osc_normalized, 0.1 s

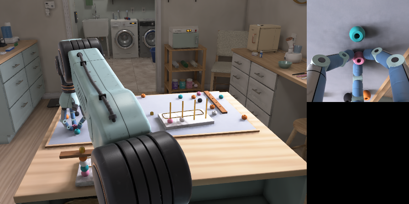R 663 -201 26, 1 1 -100, 74 67 1, 18, tips 0 -16 147, 16 10 147, -14 8 147. Base. Camera -260 193 516, 69 -61 -38, -67 -74 -1

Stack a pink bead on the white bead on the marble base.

[0.000, 0.000, 0.000, 0.000, 0.000, 0.000, 0.96, 0.000, 0.000, 0.000, 0.000, 0.000, 0.000, 0.000, 0.000, 0.000, 0.000, 0.000, 0.000]
